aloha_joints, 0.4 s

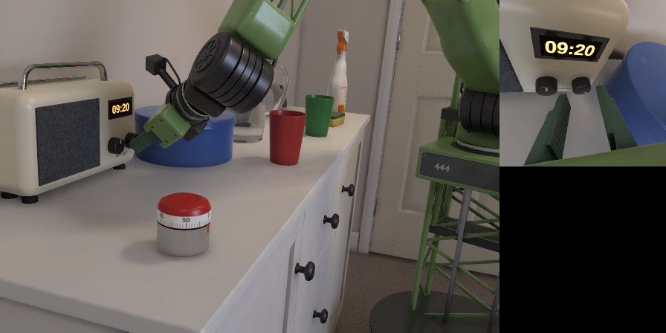R joints 13 46 103 101 -57 -70, 838 -377 62, -4 -84 -55, -86 -26 45, 37. Torso joints 532. Camera 1392 286 255, -76 -59 -26, -62 78 6
[0.219, 0.795, 1.796, 1.764, -0.997, -1.225, 0.35, 0.532]

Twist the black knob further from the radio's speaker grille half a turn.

[0.198, 0.855, 1.717, 1.832, -1.188, -1.496, 0.35, 0.533]
